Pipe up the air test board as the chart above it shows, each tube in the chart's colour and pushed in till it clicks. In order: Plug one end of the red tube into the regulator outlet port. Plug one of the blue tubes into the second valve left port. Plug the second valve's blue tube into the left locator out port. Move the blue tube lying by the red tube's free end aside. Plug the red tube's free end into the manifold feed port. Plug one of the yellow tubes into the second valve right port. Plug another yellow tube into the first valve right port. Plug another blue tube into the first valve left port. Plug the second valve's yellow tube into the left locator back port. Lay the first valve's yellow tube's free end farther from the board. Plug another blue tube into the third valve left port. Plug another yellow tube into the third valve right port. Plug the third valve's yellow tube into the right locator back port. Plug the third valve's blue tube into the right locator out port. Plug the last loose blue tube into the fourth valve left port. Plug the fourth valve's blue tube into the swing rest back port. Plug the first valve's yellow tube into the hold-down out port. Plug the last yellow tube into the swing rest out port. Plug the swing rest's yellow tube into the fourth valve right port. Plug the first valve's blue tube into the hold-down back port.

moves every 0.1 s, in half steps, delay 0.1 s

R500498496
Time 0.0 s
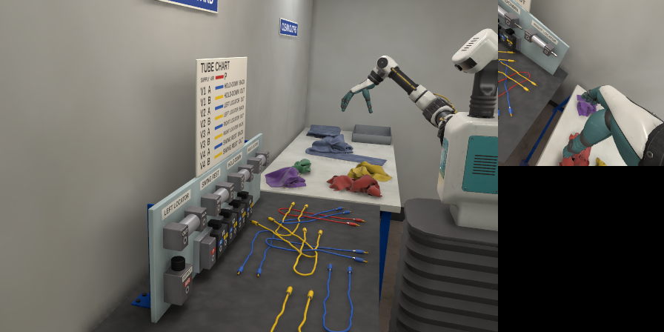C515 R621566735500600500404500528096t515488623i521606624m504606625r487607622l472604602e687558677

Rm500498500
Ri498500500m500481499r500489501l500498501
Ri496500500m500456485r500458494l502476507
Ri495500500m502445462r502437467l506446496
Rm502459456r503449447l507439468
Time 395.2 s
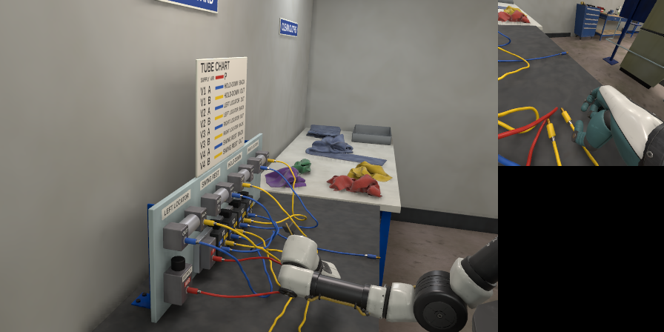C515 R549659512486590541594500533010t517529607i518565608m507544574r490540566l478539559e598620439

R501496498
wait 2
R502496496
R501498498
R496512505500504500500
R491526511500508500500
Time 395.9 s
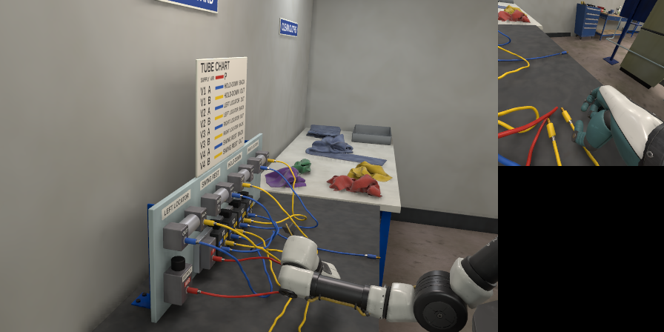C515 R549661513486590541595500532010t517529607i518565608m507544574r490540566l478539559e597619440

R487538514502510501500
R489544510502508501500
R495536506499506502500
R500522500
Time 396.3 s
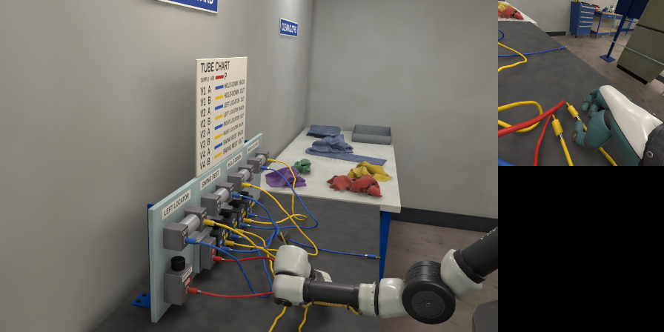C515 R547668515488590542596500527010t517529607i518565608m507544574r490540566l478539559e592615442

R501508498
hold
hold
hold
R499496497
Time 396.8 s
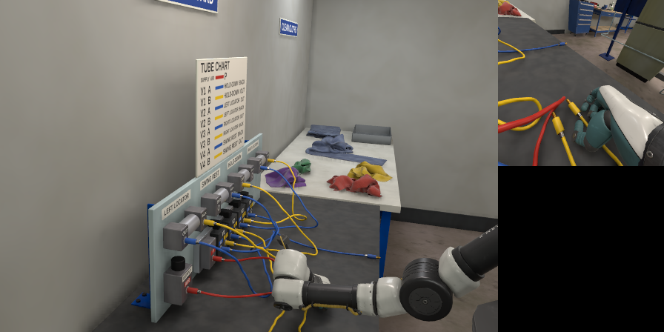C515 R547670515488590542596501527010t517529607i518565608m507544574r490540566l478539559e592614442

Rt500505500i500495500
R499494497
Ri501495500
Ri501495500
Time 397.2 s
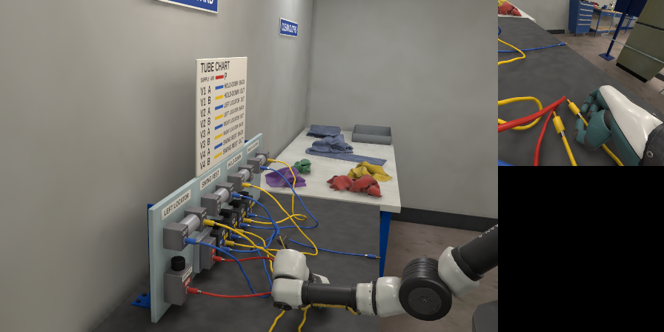C515 R546670515488590542596501527004t517533607i518561608m507544574r490540566l478539559e591614442

R502496496i501495500
Rt500502499i500500499
Rt500503499
Rt500503500i499502500
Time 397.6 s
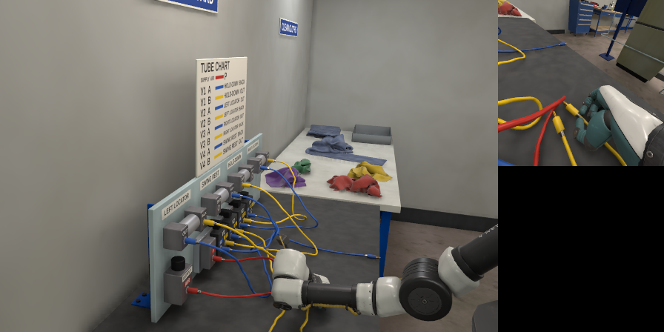C515 R546670515488590542596501527001t518535606i519559607m507544574r490540566l478539559e591614442

Rt500503500
Rt500503500
Rt500503500
Rt500504500
